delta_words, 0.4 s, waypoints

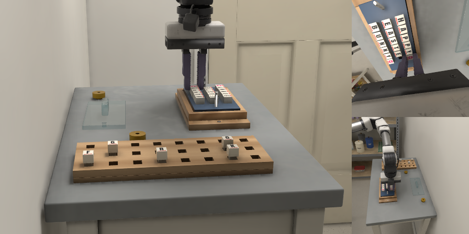R 36 260 1056, -1 100 0, -99 -1 -11, 15. Base. Camera 1168, 0 30 95, 100 0 0

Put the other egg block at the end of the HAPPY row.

R down 2 tipaway 0 open 15 B500500500
